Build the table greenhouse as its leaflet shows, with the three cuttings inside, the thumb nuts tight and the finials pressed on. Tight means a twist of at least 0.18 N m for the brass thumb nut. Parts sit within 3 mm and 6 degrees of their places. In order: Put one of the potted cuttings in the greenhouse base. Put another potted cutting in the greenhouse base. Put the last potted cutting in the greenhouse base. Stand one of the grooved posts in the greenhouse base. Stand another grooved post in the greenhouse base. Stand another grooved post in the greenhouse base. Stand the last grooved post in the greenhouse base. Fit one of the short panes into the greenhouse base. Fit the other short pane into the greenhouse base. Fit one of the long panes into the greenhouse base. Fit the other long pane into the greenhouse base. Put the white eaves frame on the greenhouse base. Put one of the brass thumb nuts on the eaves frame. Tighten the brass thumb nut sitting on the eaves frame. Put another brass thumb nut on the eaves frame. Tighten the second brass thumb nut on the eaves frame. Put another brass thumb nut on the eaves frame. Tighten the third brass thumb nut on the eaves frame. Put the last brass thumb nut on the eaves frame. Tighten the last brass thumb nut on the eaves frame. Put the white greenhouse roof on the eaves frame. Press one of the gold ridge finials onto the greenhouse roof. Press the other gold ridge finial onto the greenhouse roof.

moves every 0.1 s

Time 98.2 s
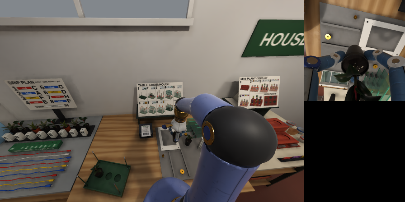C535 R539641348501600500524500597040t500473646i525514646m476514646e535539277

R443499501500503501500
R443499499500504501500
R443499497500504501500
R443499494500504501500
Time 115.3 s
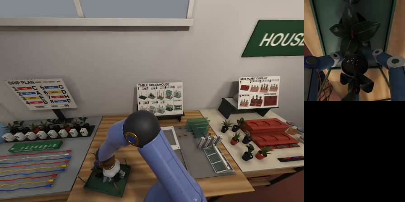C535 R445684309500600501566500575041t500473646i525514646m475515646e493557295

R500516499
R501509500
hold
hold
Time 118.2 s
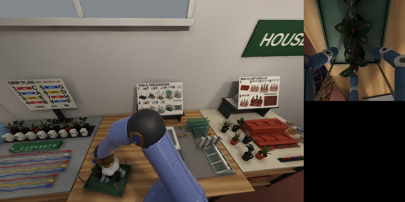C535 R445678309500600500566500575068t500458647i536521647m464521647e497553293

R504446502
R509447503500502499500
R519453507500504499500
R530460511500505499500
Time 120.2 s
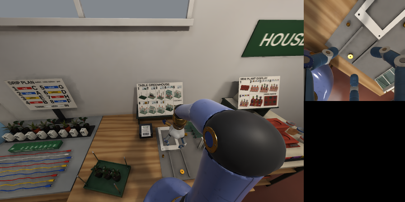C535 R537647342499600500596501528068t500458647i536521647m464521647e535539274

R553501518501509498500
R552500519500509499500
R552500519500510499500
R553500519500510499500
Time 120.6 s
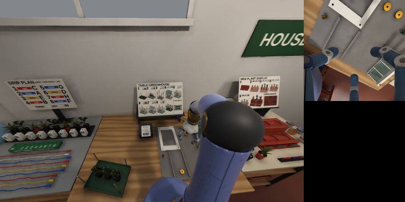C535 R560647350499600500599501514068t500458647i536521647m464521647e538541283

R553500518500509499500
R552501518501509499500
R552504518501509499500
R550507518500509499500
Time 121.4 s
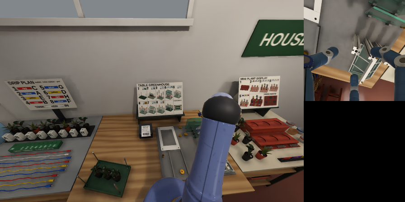C535 R594656362499600499600501492068t500458647i536521647m464521647e551553306

R501511501
hold
hold
R499504500500498500500t500504500i497498500m503498500
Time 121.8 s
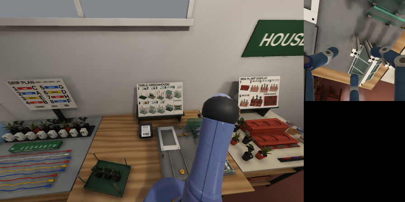C535 R594658362500600500600500493067t500458647i536521647m464521647e551553308

R499507500500495500500t500510500i492496500m508495500
R500508500500494500500t500513500i490494500m511494500
R500507500500495500500t500508500i490494500m511494500
R500507500501496500500t500506500i496497500m505497500
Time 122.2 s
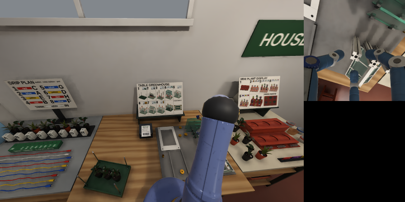C535 R594662362500600500600500501044t500470647i526515647m474515647e552554309

R500507500501496500500i496498500m504498500
R500507500500496500500t500506498i496498498m505497498
R500508500500497500500t500501500i498499500m501499500
R500514500500497499500
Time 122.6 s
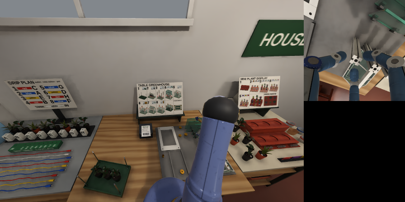C535 R594665362500600500600500506036t500474646i523513646m478513646e553555310

R499520499500496500500
R499522500t500499500
R500520500
R500511500
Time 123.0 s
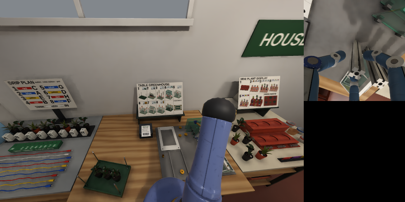C535 R594674362500600500600500509038t500473647i524514647m477513647e555559313

hold
R500500500
hold
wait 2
Rt500505500i496498500m505497500
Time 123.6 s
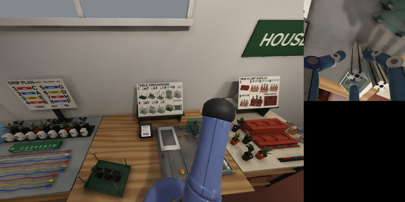C535 R594675362500600500600500509038t500473647i524514647m477513647e556559314

hold
Rt500505500i496498500m505497500
Rt500505500i496497500m506497500
Rt500505500i496497500m505497500
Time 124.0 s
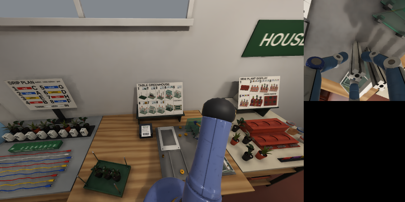C535 R594675362500600500600500509027t500479647i519511647m482510647e556559314

Rt500505500i496497500m506497500
Rt500505500i498499500m502499499
Rt500505500i500501500m501500499
Rt500505500
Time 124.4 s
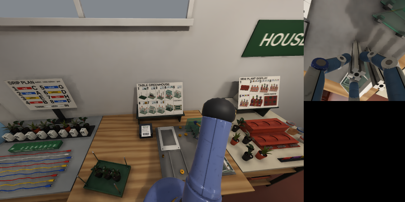C535 R594675362500600500600500509019t500485647i518510647m484508647e556559314

Rt500505500
Rt500505500
Rt500503499i494497498m505497498
Rt500506496i487493494m512494494
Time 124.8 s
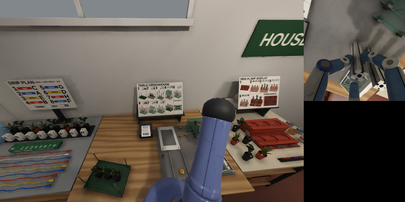C535 R594675362500600500600500509016t500490647i518511647m485508647e556559314

Rt500509493i482490490m517491490
Rt500510494i482490490m518492490
Ri483492491m517493491
hold
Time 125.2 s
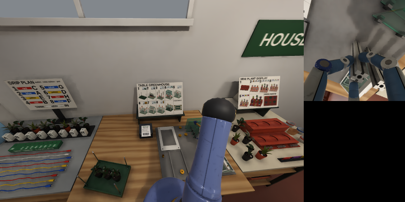C535 R594675362500600500600500509012t500491645i516508646m486506646e556559314

Ri483494492
hold
R500492500
R500479500
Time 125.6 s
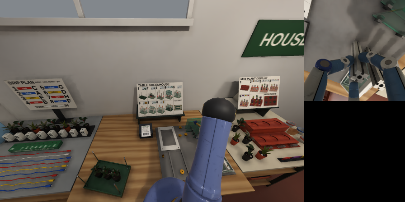C535 R594673362500600500600500509012t500492645i516508646m486506646e555559313

R499465499
R497453499500499500500
R486455498500497500500t500508496i483495492m518494491
R468467495499494500500
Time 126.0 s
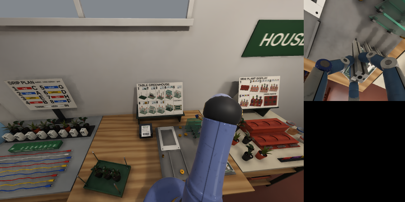C535 R591656362500600501599500511012t500492645i516508646m486507646e550551305

R454479493499491500500
R448485492499489500500
R447488491499489500500
R446490491500489500500t500507496i482495491
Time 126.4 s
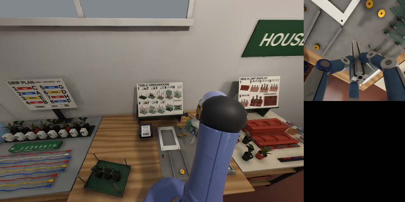C535 R571649358501600500597499525012t500492645i516508646m486507646e541544294

R445490491500489501500
R446489491499489501500
R447489492499489501500
R446490492499489501500
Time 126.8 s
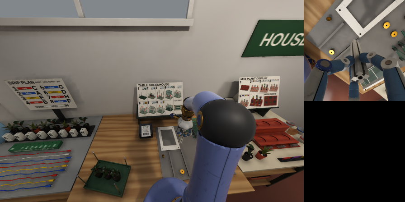C535 R550645355501600501592499539012t500492645i516509646m486507646e536541284

R446490491500489501500
R447489491500489500500
R447489491499489500500
R446489492499489501500
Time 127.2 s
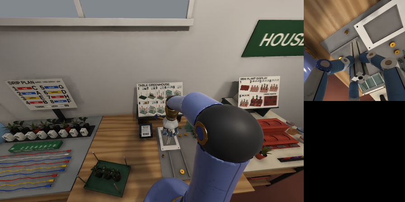C535 R527640351501600501584499554012t500492645i516509646m486507646e532539279

R446490492500489501500i482495491m519495490
R446490491500489501500
R447489491500489501500t500506497
R447489492500489501500
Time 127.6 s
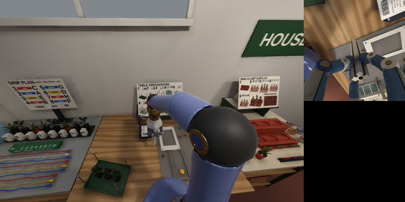C535 R504636347501600501574499567011t500492645i516509646m486507646e529539278

R447489492499489501500
R446490492499489501500t500505497
R446490492500489501500
R447490491500489501500
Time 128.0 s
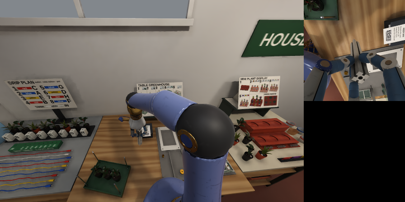C535 R477631343500600500560500580012t500492645i516509646m486507646e523541281

R448489491500489501500
R447489492500489501500m520496490
R446489491500489501500
R447490491500489501500
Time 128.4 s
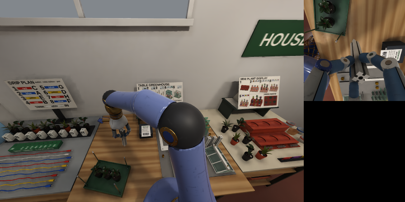C535 R454626339500600500546500589012t500492645i516509646m486507646e514544287

R447490492500489501500t500505498
R447490491500489501500e472518518
R447490491500489500500t500504498e469521517
R447489492500489501500
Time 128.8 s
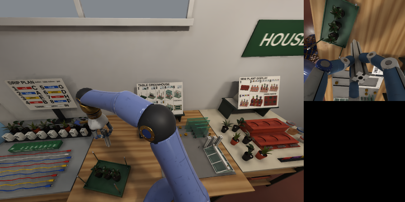C535 R431621335501600500531500595012t500492645i516509646m486507646e501552295

R449493492501490501500
R453499492501491501500
R465507495500493501500
R482515498500496501500i482496491
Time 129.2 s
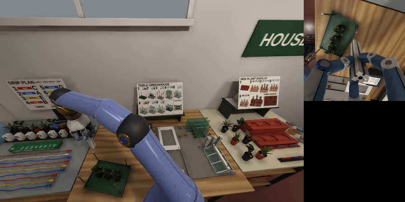C535 R412621332500600500518500598012t500492645i516509646m486507646e486564298

R495515500
R500507500
Rm521496489
hold
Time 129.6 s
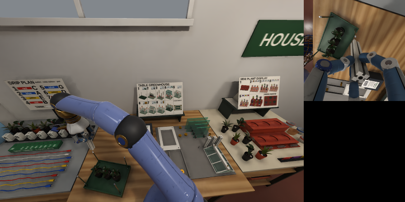C535 R410625332500600500517500599012t500492645i516509646m486507646e485565299

Rt499503498
Ri481495491
R500501499
R497506497502498499500t499503499
R493512495504496499500t499503499m521497489
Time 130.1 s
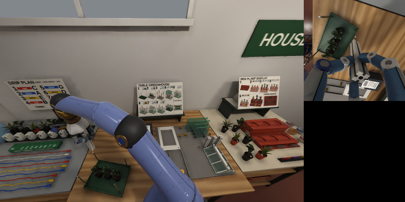C535 R410625332500600500517500599012t500492645i516509646m486507646e484565298

R492514495505495499500t499503499
R494512496504495499500
R496507497
R499502499501499500500
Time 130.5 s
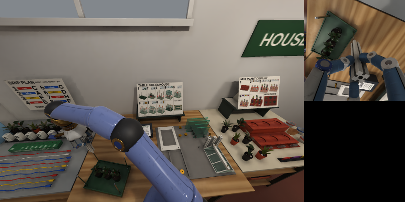C535 R407631330501600506509494599012t500492645i516509646m486507646e482566297

hold
R500499500
Ri481496490
R500500500
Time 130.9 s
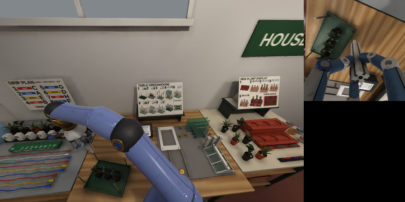C535 R407631330501600507509493599012t500492645i516509646m486507646e482566296

R500501499
R499502499t499503499
R499504500t499502499
R500505500t499502499
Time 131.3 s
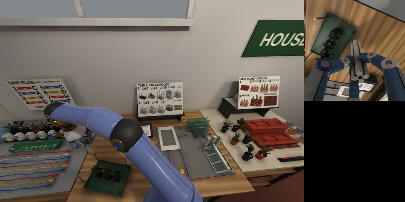C535 R407632330501600507509493599012t500492645i516509646m486507646e482566296

R501505500t499502499
R501504500t499503499
R500499500t499502499i481496491
Rt499502499
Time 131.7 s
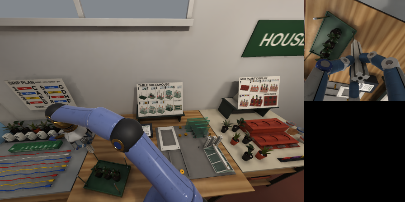C535 R407633330501600507509493599012t500492645i516509645m486507646e482566297

R500500500t499503498
Rt499503499
Rt499503499
Rt499502499
R500499500t499503498
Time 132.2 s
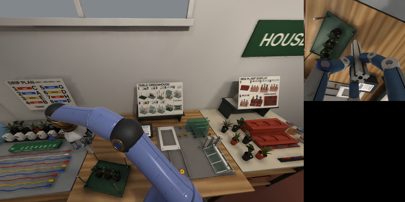C535 R407633330501600507509493599012t500492645i516509646m487507646e482566297

R500495500t499503498
R501490500t499501500i483496493m517497492
R504487501t499500500i486497495m514498494
R507487503499500500500t499500500i486497494
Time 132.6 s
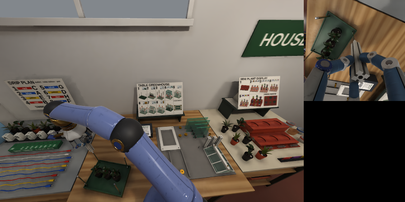C535 R407630330501600507509493599013t500491646i516509646m486507646e483566296

R508488503498500500500t499501499i485496493m515498493
R508490503498500500500t499501499m517497492
R505493502t499501499
Rm516498492
